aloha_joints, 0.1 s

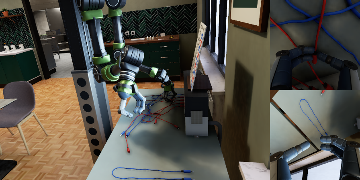R joints 45 -3 120 -34 -95 -114, 320 -538 298, 15 -6 -99, 47 88 2, 24, tips 0 -21 129, 12 20 130, -12 20 131. L joints -3 -10 75 -34 -41 -108, 410 225 -3, 4 -14 -99, 71 70 -7, 5, tips 0 12 125, 12 -9 127, -12 -11 130. Torso joints 811. Base. Camera 510 -1214 679, -24 90 -36, 97 21 -11
[-0.052, -0.168, 1.317, -0.601, -0.716, -1.884, 0.04, 0.000, 0.012, 0.125, 0.012, -0.009, 0.127, -0.012, -0.011, 0.130, 0.790, -0.054, 2.100, -0.599, -1.653, -1.988, 0.19, 0.000, -0.021, 0.129, 0.012, 0.020, 0.130, -0.012, 0.020, 0.131, 0.811, 0.000, 0.000, 0.000]

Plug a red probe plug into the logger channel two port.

[-0.049, -0.172, 1.319, -0.595, -0.715, -1.890, 0.00, 0.000, 0.003, 0.120, 0.012, -0.002, 0.125, -0.012, -0.002, 0.124, 0.789, -0.054, 2.101, -0.599, -1.654, -1.988, 0.20, 0.000, -0.021, 0.130, 0.012, 0.020, 0.131, -0.012, 0.020, 0.131, 0.811, 0.000, 0.000, 0.000]
